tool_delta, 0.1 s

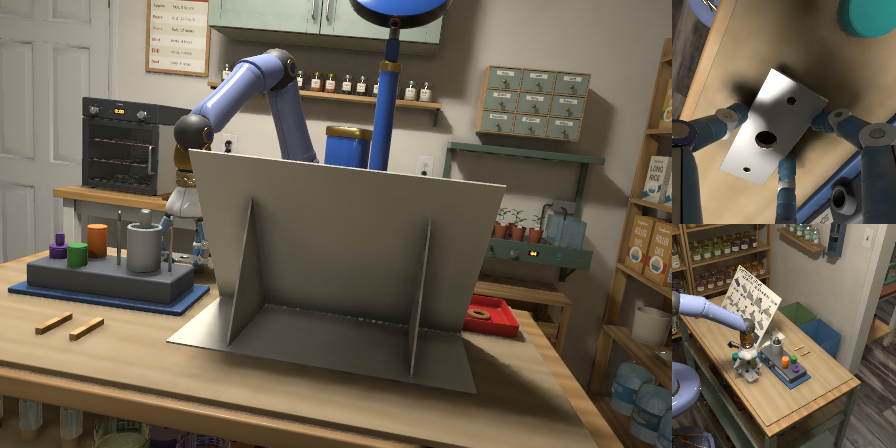R -274 277 924, 0 100 0, -11 0 -99, 58, tips 0 -44 146, 28 19 145, -26 19 145. Base. Camera 313, 2 18 98, 99 -11 0

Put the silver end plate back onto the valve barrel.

R500501478500500500485t500514498i497491499m505489498 B500500500
